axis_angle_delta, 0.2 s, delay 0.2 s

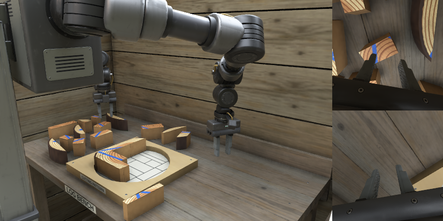R 545 -238 109, 0 0 -100, -94 33 0, 34. L 439 445 108, 0 0 -100, 96 -28 0, 46. Base. Camera -213 -854 556, 60 74 -29, 77 -63 -1

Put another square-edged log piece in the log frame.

right position: 0.0 0.0 0.0
left position: 0.8 12.1 0.0; rotation: 0.01 0.00 1.00 26.1
base: 0.0 0.0 0.0
